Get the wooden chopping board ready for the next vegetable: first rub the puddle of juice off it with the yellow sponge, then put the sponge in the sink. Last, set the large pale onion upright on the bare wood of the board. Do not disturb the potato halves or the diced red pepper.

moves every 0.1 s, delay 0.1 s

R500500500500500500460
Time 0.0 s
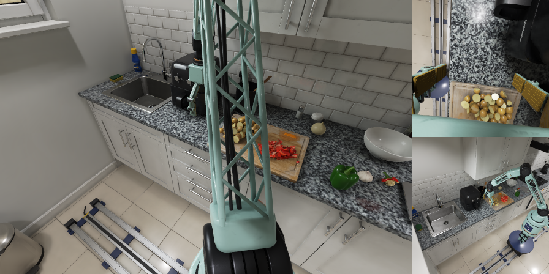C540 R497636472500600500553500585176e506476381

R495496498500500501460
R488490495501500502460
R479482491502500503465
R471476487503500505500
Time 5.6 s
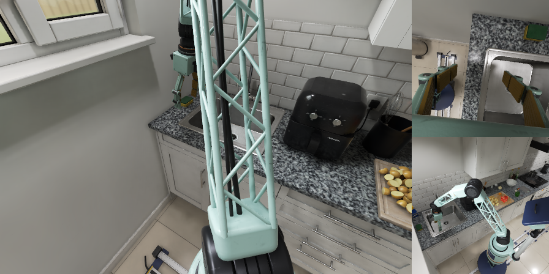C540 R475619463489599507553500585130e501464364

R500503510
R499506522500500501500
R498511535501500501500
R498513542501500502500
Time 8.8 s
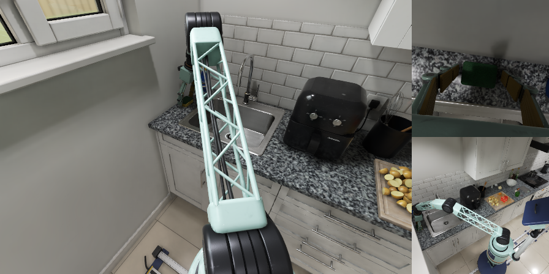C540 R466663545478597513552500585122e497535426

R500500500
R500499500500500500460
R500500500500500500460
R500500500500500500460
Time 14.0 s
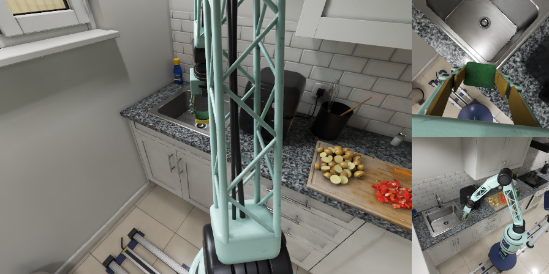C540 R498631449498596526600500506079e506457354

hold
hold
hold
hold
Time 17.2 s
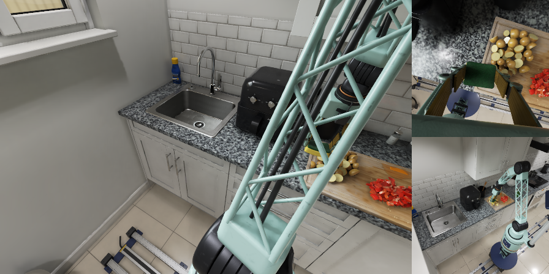C540 R621632392504599514592502460079e565454329

R557502501502504496500
R557502502502504496500
R556502502502504496500
R557502501503504496500
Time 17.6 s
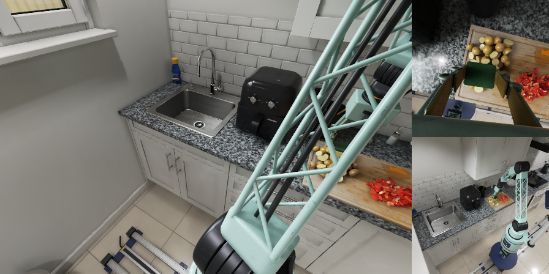C540 R645633392507598517589501455079e577459329

R556502501503504496500
R556503502503504496500
R556506504503504497500
R555509506503504497500
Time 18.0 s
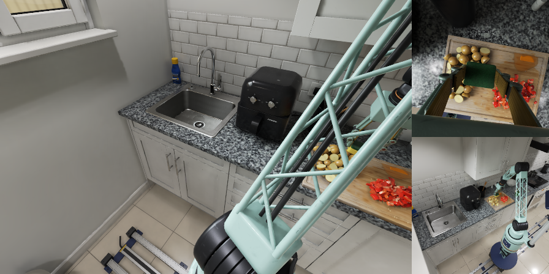C540 R668634392510598520587501450079e590466329

R551515508
R545518509502502497500
R535518509
R522513507
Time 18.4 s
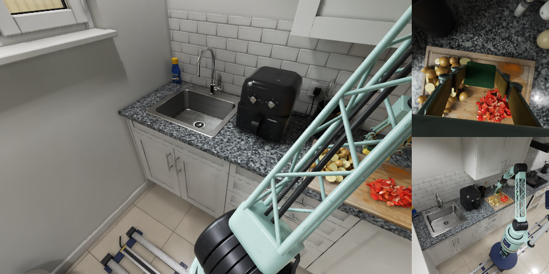C540 R689640395511597521585502448079e604476332

R511507505501500497500
hold
hold
hold
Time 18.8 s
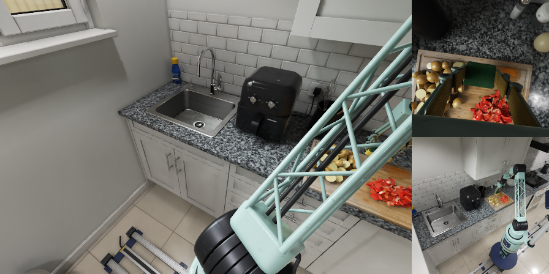C540 R693643396513597522585501448079e609480333

R500500500500500499500
hold
R503505497
R507514492
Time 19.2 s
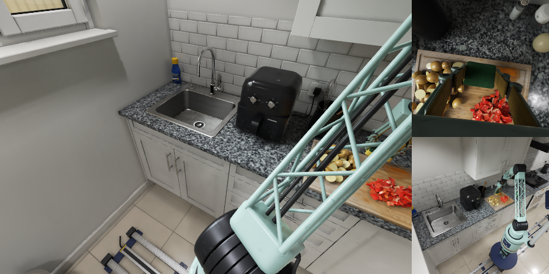C540 R694643396514597522585500448079e609480333

R512523487
R516529483
R516530483
R512526488
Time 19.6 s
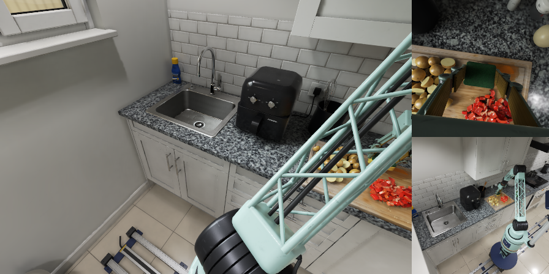C540 R699653390513597522585500448079e615484333

R512518491
R518511488
R525506484
R530503482
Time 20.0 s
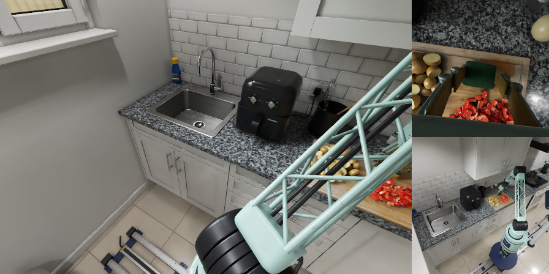C540 R705660385513597522585501448080e622490332

R533502480
R534502479
R529502482
R520502488
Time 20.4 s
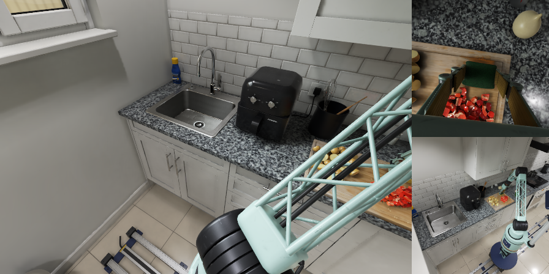C540 R719660377512597523585501448080e629495326

R504502498
R485502510
R471501518
R465502521
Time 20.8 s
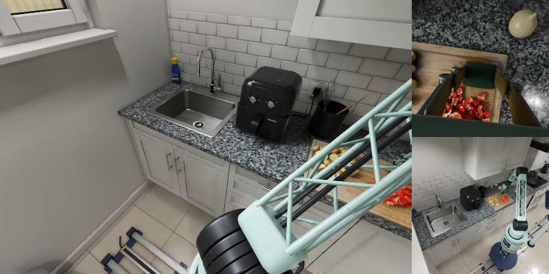C540 R718660378513596523585501448080e630496325

R470502524
R480501530
R497501525
R516502509
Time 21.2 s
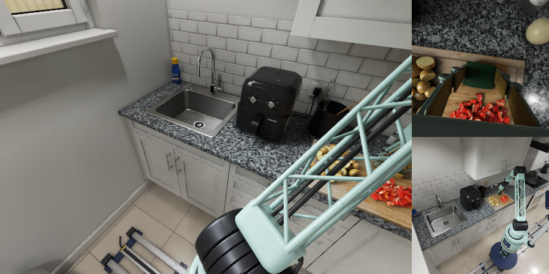C540 R708660388515596522585499447080e624492332

R529502494
R534502486
R534501481
R534501480
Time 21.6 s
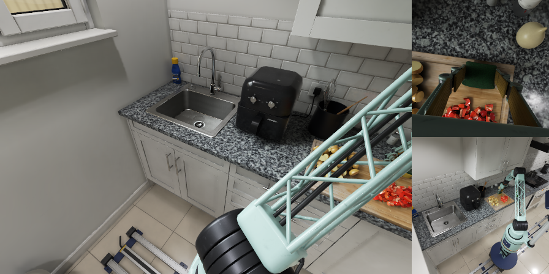C540 R720660385513597522585500448080e629497331

R530501486503500498500
R521500495507500495500
R512499502510501493500
R507498507511501492500
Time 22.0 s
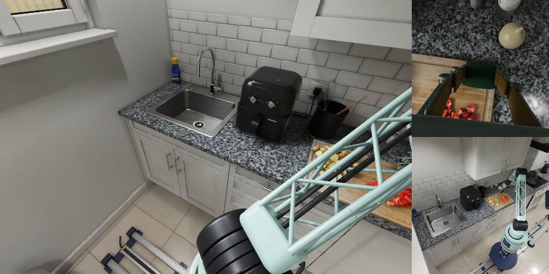C540 R730660381516595528585501448080e635501325

R506499509511500492500
R504499508510500493500
R504498506509500494500
R504498507509500494500
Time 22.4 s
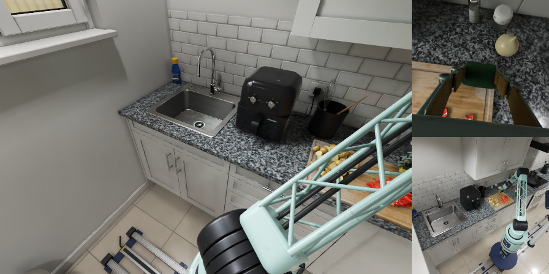C540 R732659384525588541585500448080e635499322

R504498507510500494500
R502498508510500495500
R500502508508500496500
R497506509507500496500
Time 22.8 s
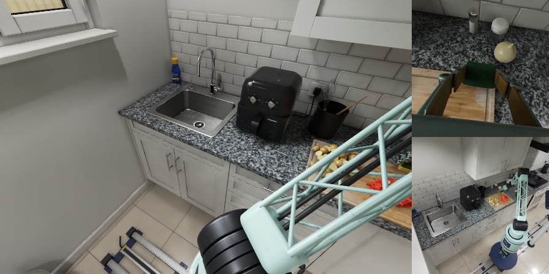C540 R733659387532580551585500447080e636499320

R490507510
R484506511
R479504514
R478503515
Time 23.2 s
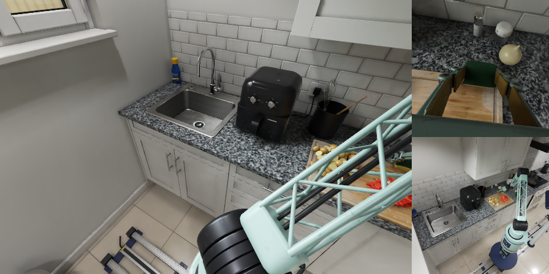C540 R729660390535576554585499447080e636500321

R477503515
R477503515
R476503515
R476503515
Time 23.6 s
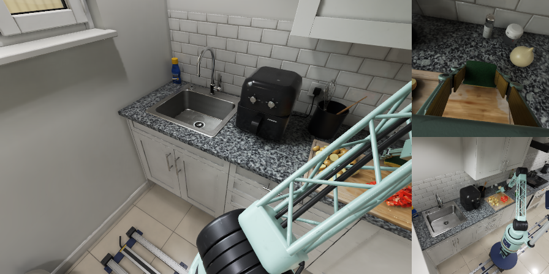C540 R720660396535576554585499447080e632497325

R477503515
R477500514
R480491511
R484483507500499502500
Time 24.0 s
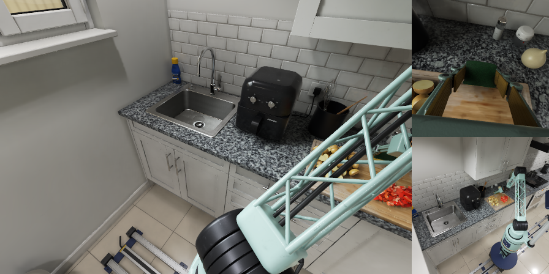C540 R711660401535576554585499447080e627494329

R487482502498499503500
R489485498495499504500
R490486497494499505500
R491488496494500505500
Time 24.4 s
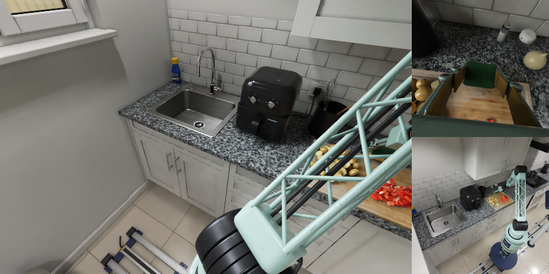C540 R706653402532580551585500447079e621488330

R491490496494500504500
R492494497494500504500
R492495498493500504500
R492495497493500504500
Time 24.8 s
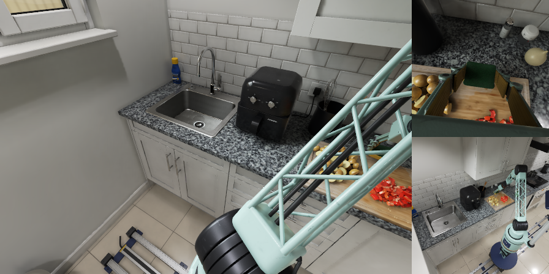C540 R702649400527586544585500447079e616483329

R492495497494500504500
R492495496494500504500
R490495496492499505500
R488493496491499505500
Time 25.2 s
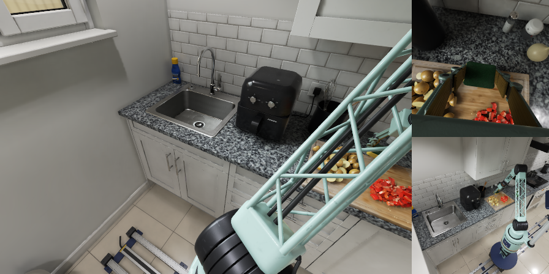C540 R698646399522590536585500447079e612481330

R490493495491500505500
R491494495492501505500
R492494495492501504500
R494496498494500503500
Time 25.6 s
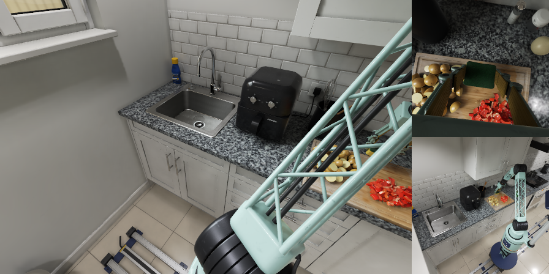C540 R694643397516595526585500447079e609479332

hold
R500501500
hold
hold
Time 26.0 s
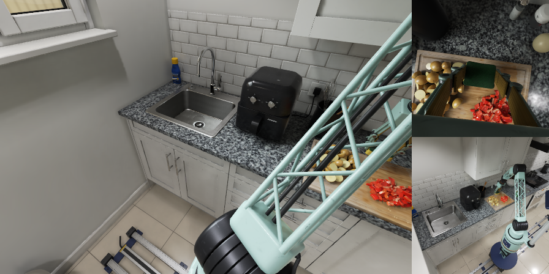C540 R693643396514597522585500447079e608479334

R490493497
R478486494
R464481492
R455482492499499501500
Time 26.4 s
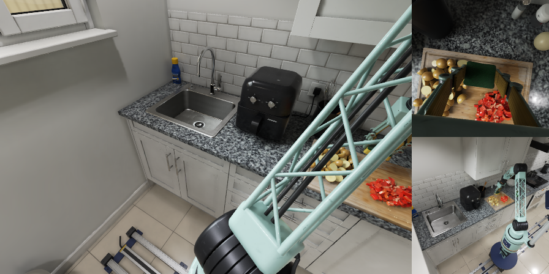C540 R687639395514596522585500447079e605476332

R447486493
R444489495498498502500
R444495497498497502500
R444498499498497502500
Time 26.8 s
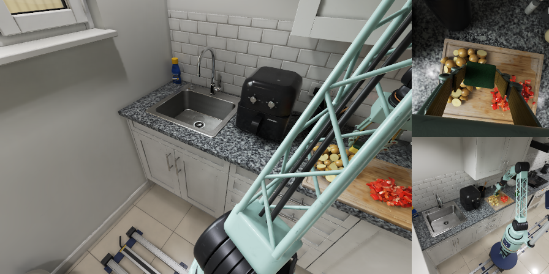C540 R665633392514597522586499449079e590465328

R443499499498497503500
R443499499497497503500
R443498499497497503500
R443498500498497503500
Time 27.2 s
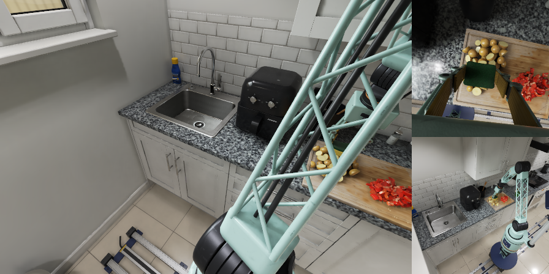C540 R640633392513597520588498452079e576458328

R444499500498497503500
R444499501498497503500
R444499504498497503500
R444499506498496503500
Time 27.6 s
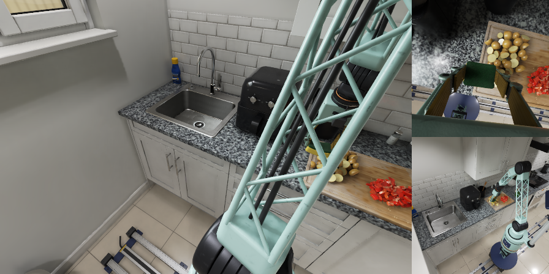C540 R613632393511598518590498456079e559452327

R444500509499496503500
R444500511499497503500
R445501514499497503500
R446501517499497503500
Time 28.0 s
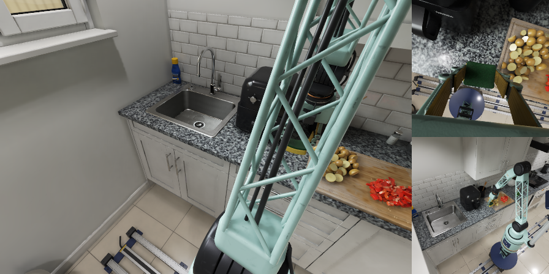C540 R592632396510598517591498459079e550450328

R447501519500496503500
R447502522500496503500
R447502524501497503500
R448503527501497503500
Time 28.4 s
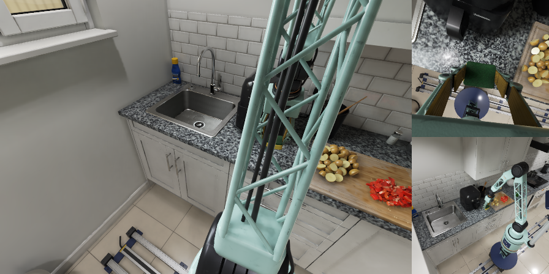C540 R570632405509598516593497463079e540449332

R449503528501496503500
R450503530501496503500
R450503530501497503500
R450503530501497502500
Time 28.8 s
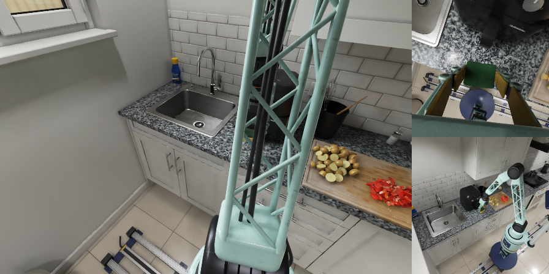C540 R549633417508598517594498467079e530451339

R451504530501496502500
R451504531502496503500
R453505533502497503500
R455506535502497502500
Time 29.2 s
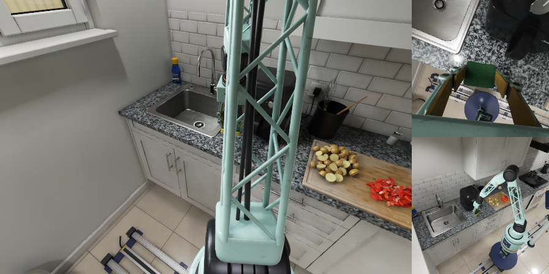C540 R529634430508598518596498471079e520454347

R458507539502496502500
R461509542502496502500
R466511546502496502500
R470511549502496502500
